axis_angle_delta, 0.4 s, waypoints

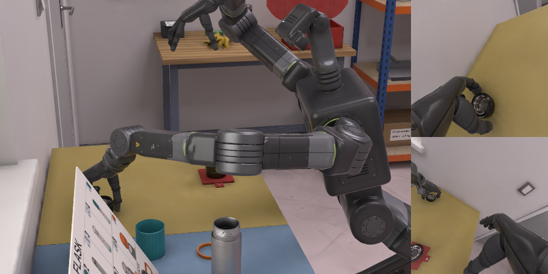R 447 -140 346, 0 0 -100, 100 0 0, 96, tips 15 -12 123, 21 106 124, 4 106 125, -13 107 122, -28 104 102. L 681 171 22, 0 0 -100, -89 45 0, 72, tips 15 -3 125, 23 -90 125, 6 -90 125, -10 -40 66, -22 -39 59. Base. Camera 425 1617 794, 0 -93 -38, -100 1 0

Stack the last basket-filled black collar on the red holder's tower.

right position: 0.0 -0.1 0.0; rotation: 0.32 0.93 -0.21 0.2
left position: 0.0 0.0 -0.3; rotation: 0.52 -0.62 -0.59 0.2; gripper: 7.2; thumb: 0.0 0.0 0.0; index: 0.1 0.0 0.0; middle: 0.0 0.0 0.0; ring: 0.0 0.0 -0.1; little: 0.0 0.0 0.0
base: 0.0 0.0 0.0
